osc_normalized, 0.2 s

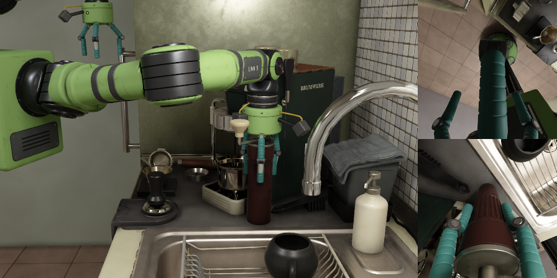R 263 -546 116, 0 0 -100, -94 -35 0, 52. L 410 -14 334, 0 -1 -100, 0 -100 1, 102. Camera -604 -845 439, 87 42 -26, 44 -90 0

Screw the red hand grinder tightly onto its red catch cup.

[0.000, 0.000, 0.000, 0.000, 0.000, 0.000, 0.26, 0.019, -0.041, 0.004, 0.009, 0.004, 0.000, -1.00]
